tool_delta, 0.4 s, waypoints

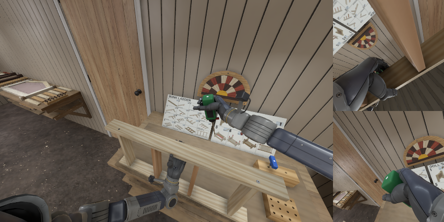R 139 292 450, -84 32 44, 42 -13 90, 1, tips 12 25 127, 23 46 112, 4 35 103, -11 44 115, -44 71 97. L 35 449 329, -2 -100 1, -39 0 -92, 63, tips 15 -8 124, 21 -86 125, 4 -86 125, -13 -86 122, -27 -80 109. Base. Head 12 36. Camera 1604, 0 59 81, 100 0 0

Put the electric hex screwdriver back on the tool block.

R409544391482500499499t500525495i496491494m498488485r501496498 L498500502500500500486t504437474i499537492m501521496r500509500l500500500 B500500500
